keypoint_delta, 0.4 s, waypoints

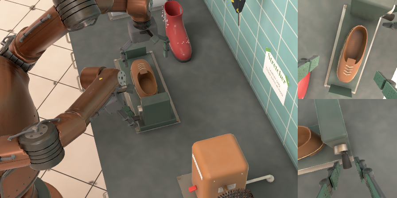R -152 1406 1098, 36 93 9, 26 0 -97, 40. L -91 1311 1295, 1 100 0, -96 1 -27, 138. Camera 1478, -5 76 64, 100 6 0

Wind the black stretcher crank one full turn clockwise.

R507515501499499506502499498 L507476503496500498504501500
